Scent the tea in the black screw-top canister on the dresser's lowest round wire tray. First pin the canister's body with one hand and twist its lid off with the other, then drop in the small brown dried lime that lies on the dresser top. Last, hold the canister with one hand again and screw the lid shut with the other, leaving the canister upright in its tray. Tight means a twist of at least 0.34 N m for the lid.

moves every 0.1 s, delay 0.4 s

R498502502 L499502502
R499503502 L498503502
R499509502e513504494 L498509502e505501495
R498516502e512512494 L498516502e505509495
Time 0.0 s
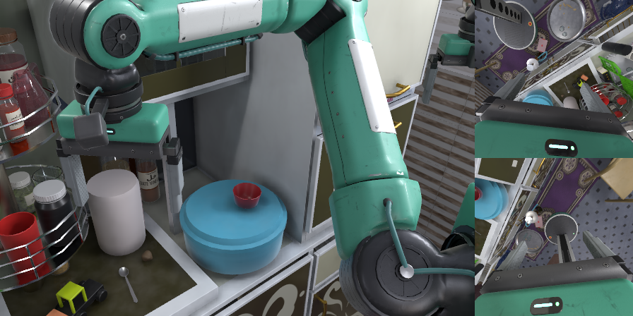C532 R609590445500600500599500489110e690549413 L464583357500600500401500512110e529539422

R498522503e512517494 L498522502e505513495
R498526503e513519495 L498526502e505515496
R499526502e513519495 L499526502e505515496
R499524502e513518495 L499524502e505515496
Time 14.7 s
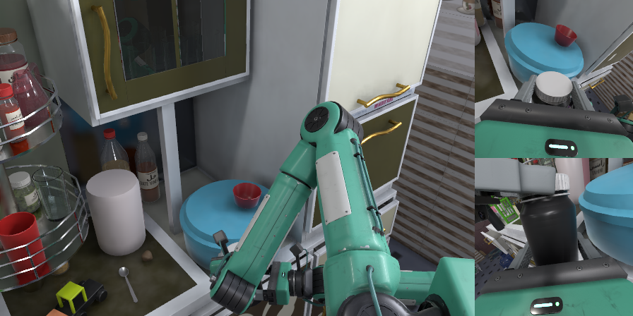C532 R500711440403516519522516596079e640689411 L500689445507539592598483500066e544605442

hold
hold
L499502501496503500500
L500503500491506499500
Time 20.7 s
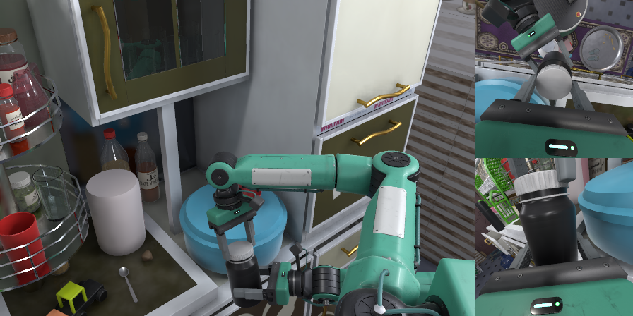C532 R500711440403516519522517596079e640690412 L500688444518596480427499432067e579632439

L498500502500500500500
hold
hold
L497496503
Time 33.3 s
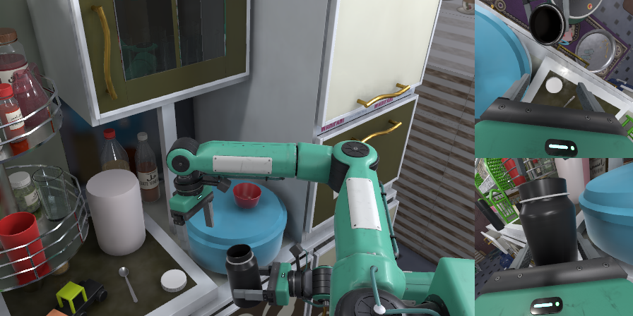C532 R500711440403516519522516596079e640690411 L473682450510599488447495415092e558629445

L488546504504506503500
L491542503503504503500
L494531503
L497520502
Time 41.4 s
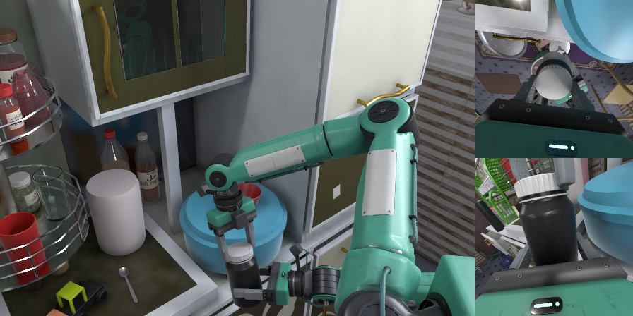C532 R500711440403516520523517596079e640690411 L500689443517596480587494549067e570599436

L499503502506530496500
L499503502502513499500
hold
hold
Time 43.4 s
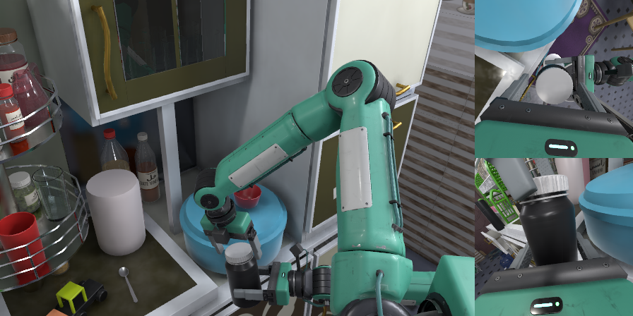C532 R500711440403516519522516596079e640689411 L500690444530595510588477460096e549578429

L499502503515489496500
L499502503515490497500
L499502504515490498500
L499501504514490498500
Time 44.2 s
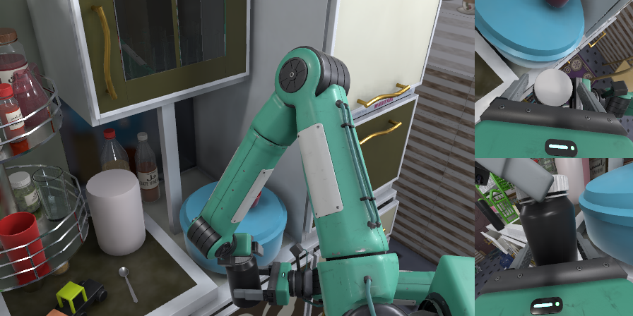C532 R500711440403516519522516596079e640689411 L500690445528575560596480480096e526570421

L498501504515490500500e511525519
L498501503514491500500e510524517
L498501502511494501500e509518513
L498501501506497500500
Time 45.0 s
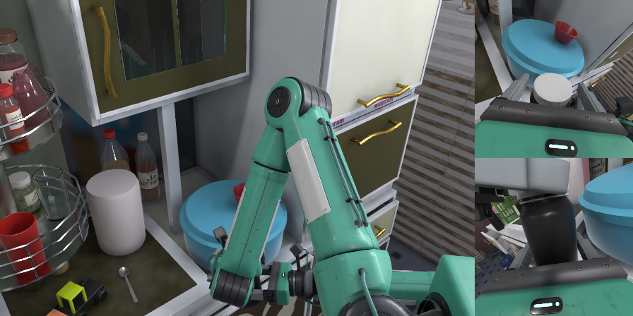C532 R500711440403516519522516596079e640689411 L500689447507541591599483500096e524589434

hold
hold
L500503502
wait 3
L497502499500500500489
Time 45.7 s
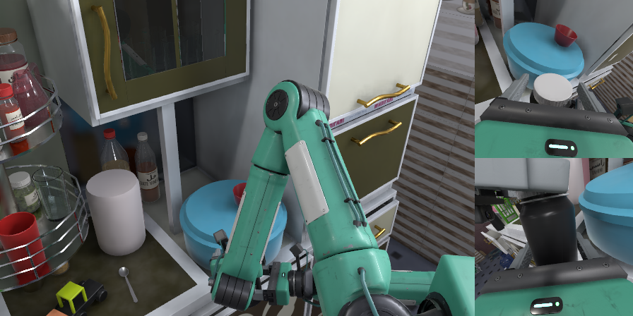C532 R500711440403516519522516596079e640689411 L500689447507539592599483500096e524590434

L496502497500500500460
L497502498500500500460
L498502500500500500460
L499502500499500500490
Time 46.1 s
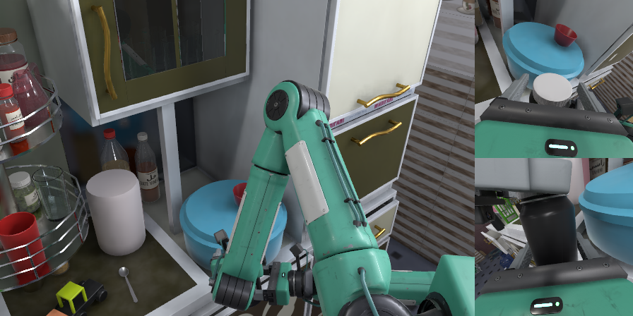C532 R500711440403516519522516596079e640689411 L500690447507539592599483500084e524590434

R499502502499500500527 L499502500499500500490
L499502501500500500490
hold
L499502501
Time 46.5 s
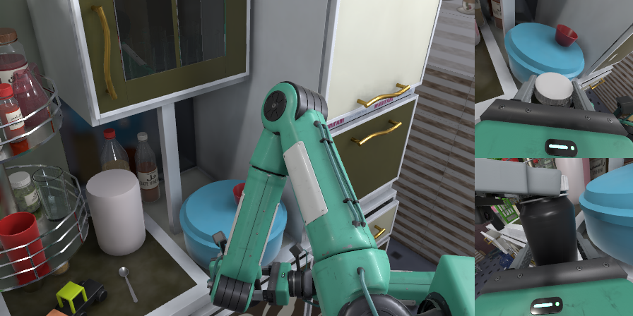C532 R500711439403516519522516596079e640689411 L499690446507539592598483500067e523590434

R499503501
R504502500
R511501499 L498500502
R522499498 L493495501500498500500
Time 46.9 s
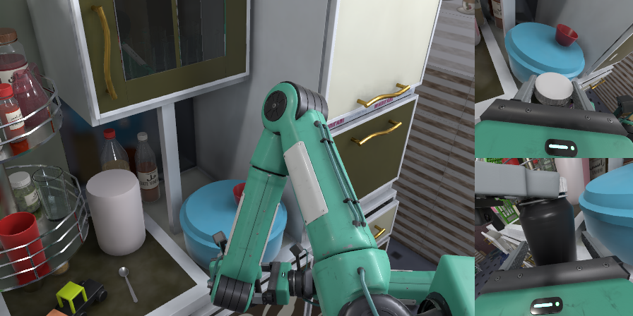C532 R500711440403516519522516596106e640689411 L499690446506539592599483500067e523590434

R530497496 L486489500500495501500
R535497495 L476481500500493502500
R533497494 L468473500500491502500
R524498496 L461468500501488502500e511462478
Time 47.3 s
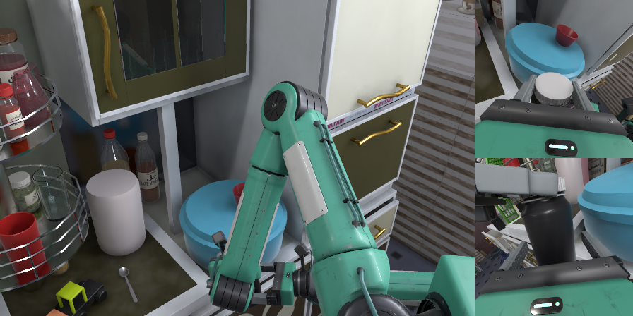C532 R504710439403516519522516596106e643690411 L499689446506539592599483501067e523590434

R513499498 L458466499501487503500e513462476
R505501500 L455465499501486503500e517463476
L456464499501486503500e520466476
L457464500501486503500e521469477
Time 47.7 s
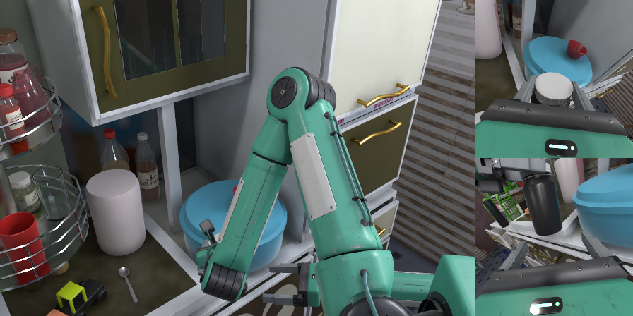C532 R520707436403516519522516596106e662694411 L485677445491539592598486515067e525579428

L458465500500486503500e522473478
L457465499500486503500e523476479
L456465499501486504500e522480481
L455465499501486504500e521483483
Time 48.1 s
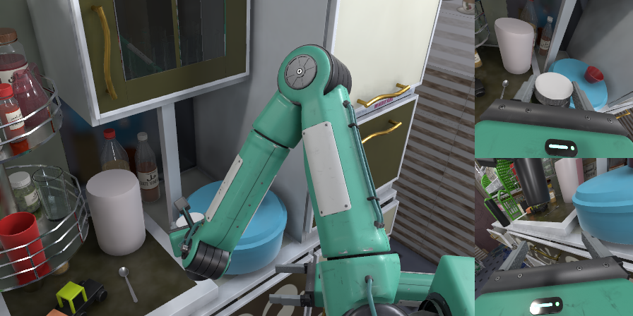C532 R522707435403516519522516596106e664694412 L466660444471536588593490535067e530567420

L456465500501486503500e520485485
L456465500501485503500e519487487
L456466500501484504500e517490490
L455466501500484504500e515493493
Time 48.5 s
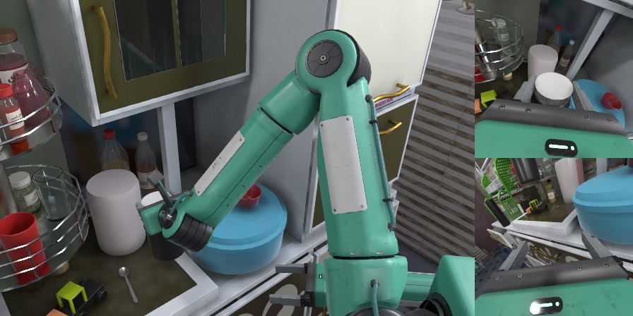C532 R522707435403516519522516596106e664694412 L447643443451534581584494553067e535561414

L454467502500484504500e512496497
L456471503501483504500e510502503
L457477506501483504500e512513515
L459486510501482504500e513531530
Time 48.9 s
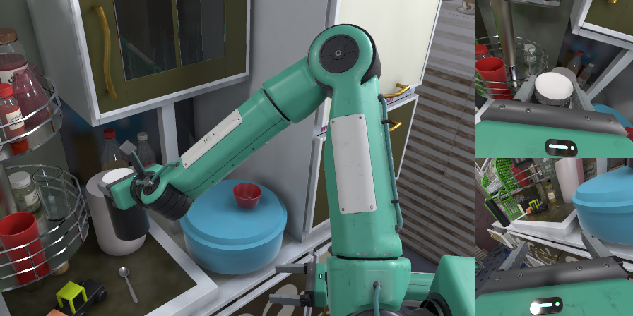C532 R522707435403516519522516596106e664694412 L430629442435530569572496569067e537559412

L462496515500483504500e512543537
L463501518500486504500e504543533
L464502517501490503500e495534523
L468504513500494502500e490524514
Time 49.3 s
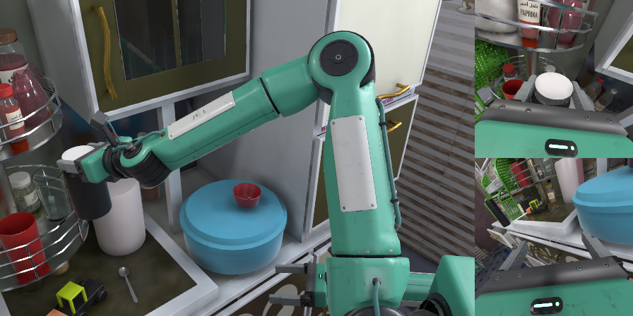C532 R522707435403516519522516596106e664694412 L411616443418526551552499585067e538563417

L474508510e490517509
L481515508e494520510
L488523507e499527513
L493531505500500500500e504538516
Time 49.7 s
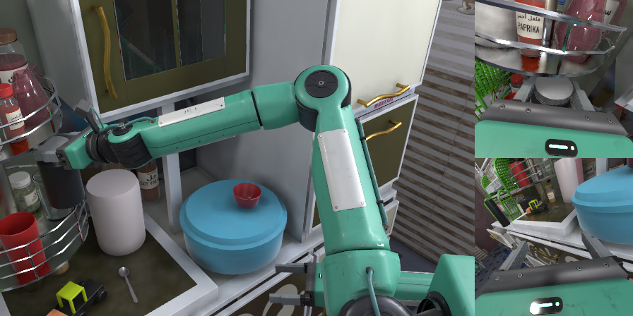C532 R522707436403516519522516596106e664694412 L396616449409521534535499594067e535583432

L497536504e507546517
L498543502e509558517
L498545501e509566514
L499538500e507556508
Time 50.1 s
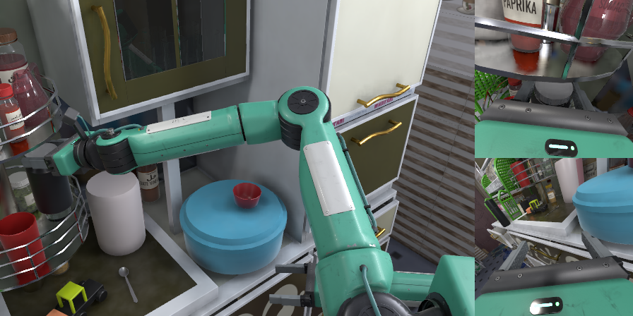C532 R522707435403516519522516596106e664694411 L389625452408521534534500594067e528600439

L499528501e509541504
L499518501e507525501
L499513501
L499509501
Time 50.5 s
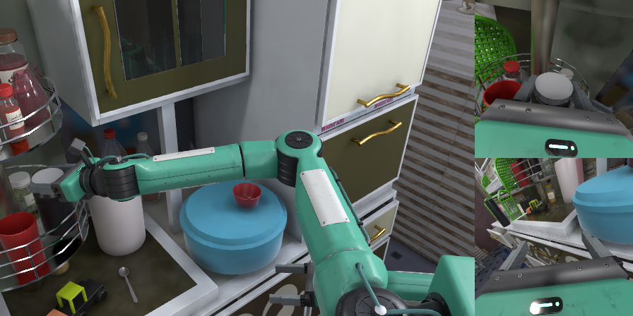C532 R522707435403516519522516596106e664694412 L389641452408521534535500594067e529622445

hold
L498506503499500500500
hold
hold
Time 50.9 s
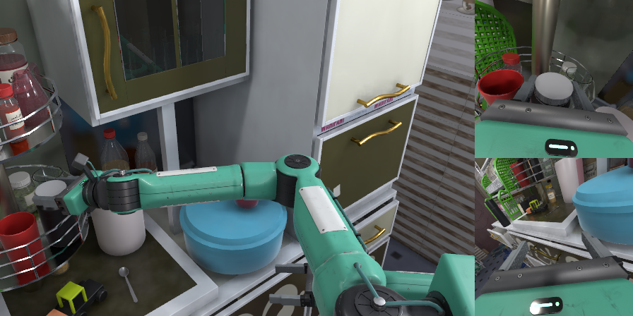C532 R522707435403516519522516596106e664694411 L389647452408521534534499594067e529638445

L498506502500500499526
hold
hold
hold
L500501501
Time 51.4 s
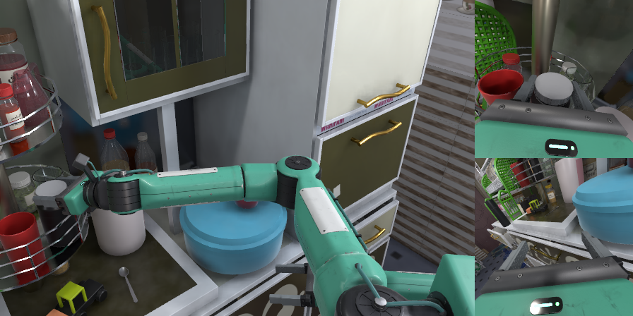C532 R522707435403516519522516596106e664694411 L389647452408520534534500594067e529638445

L503498500
L508494498
L517492495
L526491492
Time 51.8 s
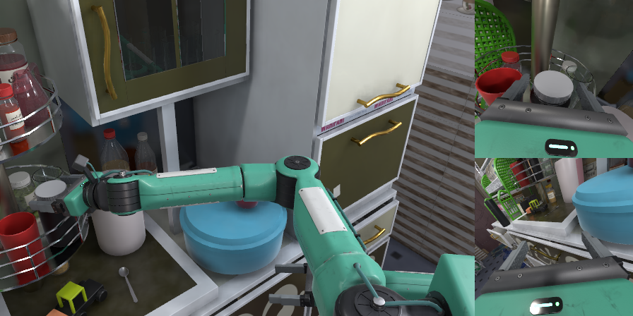C532 R522707435403516519522516596106e664694411 L389648452408521534534499594093e529638445

L535489489e539486502
L540488487e544484500
L539490486e542483498
L534492488e540486497
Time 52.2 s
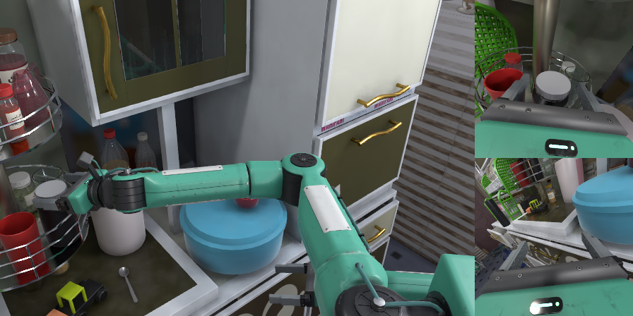C532 R522707435403516519522516596106e664694411 L395644450408521534534499594093e537636446

L524495492499500500500e530486496
L514498496e522490497
L505501499e515491498
Le508492498
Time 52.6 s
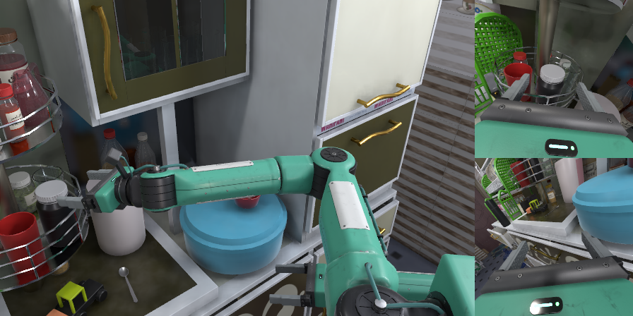C532 R522707435403516519522516596106e664694411 L411639444408521534535499594093e549633446

hold
hold
hold
hold
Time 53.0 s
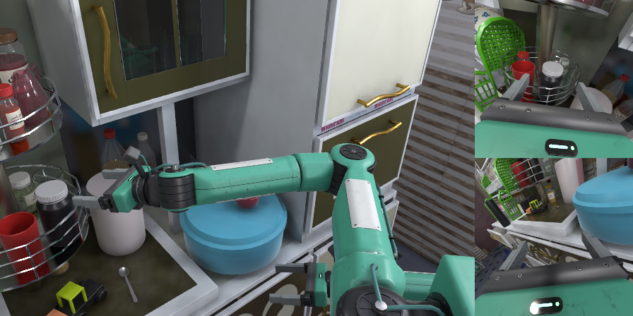C532 R522707435403516519522516596106e664695412 L419637441408521534535500594093e557631445

hold
hold
hold
L498502501
hold
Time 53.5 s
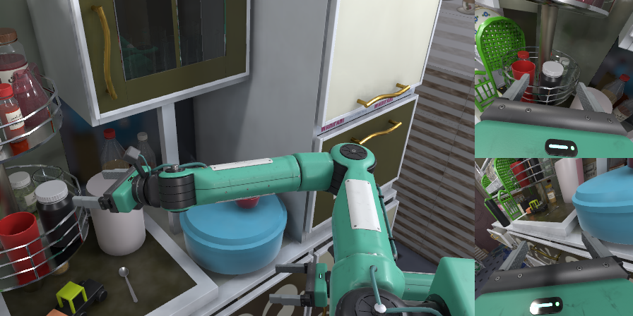C532 R522707435403516519522516596106e664695412 L418637441408521534535500594093e557631445

hold
hold
hold
hold
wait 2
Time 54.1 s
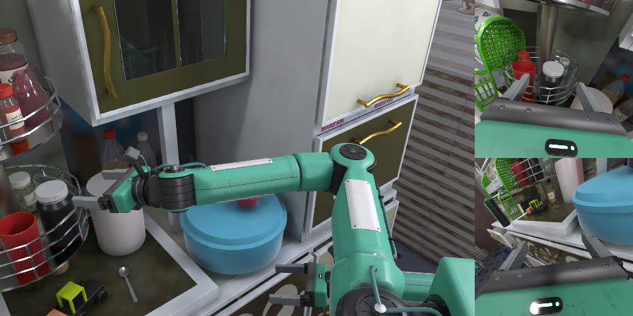C532 R522707435403516519522516596106e664695412 L418637441408521534535500594093e557631445

hold
hold
hold
hold
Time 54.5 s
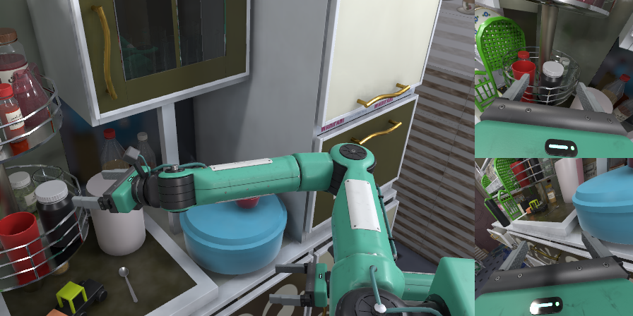C532 R522707435403516519522516596106e664695412 L418637441408521534535500594093e557631445

hold
hold
hold
hold
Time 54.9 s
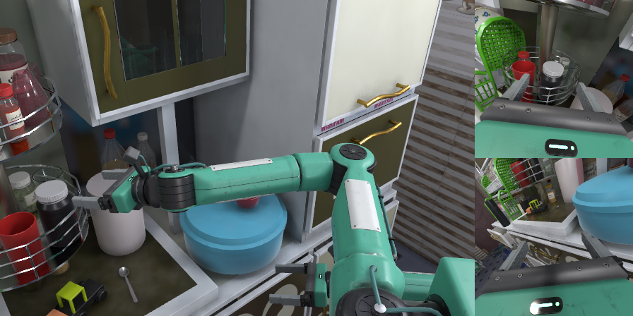C532 R522707435403516519522516596106e664695412 L418637441408521534535500594093e557631445

done
